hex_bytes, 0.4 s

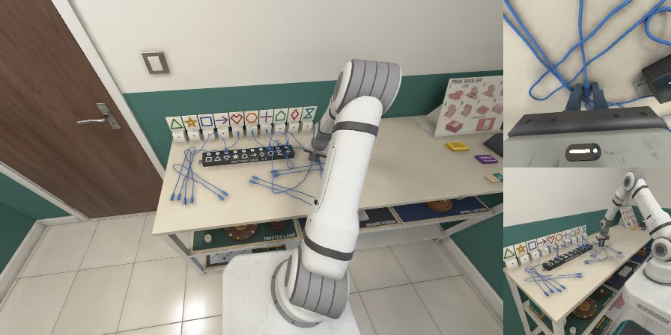R 311 673 630, 11 97 23, -90 0 43, 19. Base. Camera 687, 0 76 65, 100 0 0

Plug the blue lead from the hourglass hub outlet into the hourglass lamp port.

8067F9801800800800FF6800800800
